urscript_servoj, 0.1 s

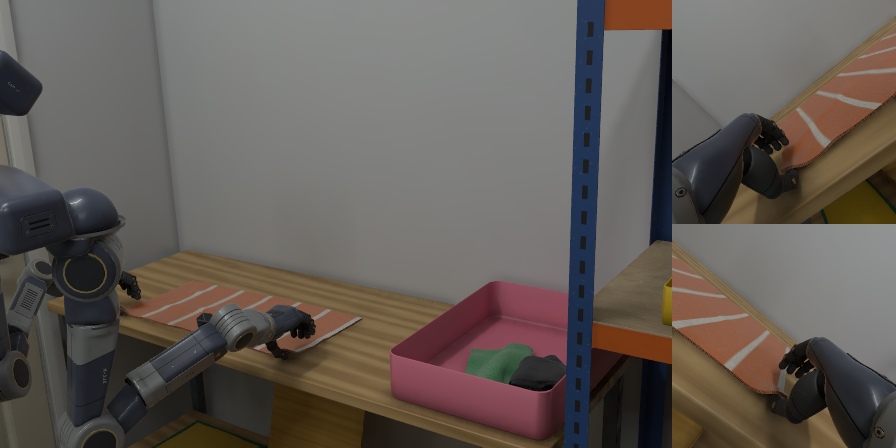R joints 41 -3 -25 112 32 -49 -35, 510 -222 826, 50 9 -86, 85 16 50, 41, tips 16 21 123, 21 76 126, 4 77 125, -13 77 122, -28 79 109. L joints 86 -16 -50 117 38 -60 -53, 469 274 826, 50 -4 -86, -86 7 -50, 40, tips 16 -21 123, 21 -76 125, 4 -76 125, -12 -76 122, -28 -79 109. Torso joints 510. Base. Camera -602 -1301 1522, 74 62 -28, 63 -77 -5
servoj([0.7240, -0.0577, -0.4425, 1.9542, 0.5623, -0.8612, -0.6104]) # right
rq_move(147) # right
set_thumb([0.016, 0.021, 0.123]) # right
set_index([0.021, 0.076, 0.126]) # right
set_middle([0.004, 0.077, 0.125]) # right
set_ring([-0.013, 0.077, 0.122]) # right
set_little([-0.028, 0.079, 0.109]) # right
servoj([1.5068, -0.2763, -0.8671, 2.0426, 0.6642, -1.0428, -0.9314]) # left
rq_move(150) # left
set_thumb([0.016, -0.021, 0.123]) # left
set_index([0.021, -0.076, 0.125]) # left
set_middle([0.004, -0.076, 0.125]) # left
set_ring([-0.012, -0.076, 0.122]) # left
set_little([-0.028, -0.079, 0.109]) # left
set_torso([0.510])
set_base([0.000, 0.000, 0.0000])

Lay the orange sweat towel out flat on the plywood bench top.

servoj([0.7267, -0.0643, -0.4373, 1.9646, 0.5633, -0.8767, -0.6145]) # right
rq_move(102) # right
set_thumb([0.014, 0.004, 0.125]) # right
set_index([0.021, 0.077, 0.126]) # right
servoj([1.5048, -0.2812, -0.8564, 2.0514, 0.6625, -1.0569, -0.9350]) # left
rq_move(96) # left
set_thumb([0.014, 0.000, 0.124]) # left
set_index([0.021, -0.077, 0.125]) # left
set_ring([-0.012, -0.077, 0.121]) # left
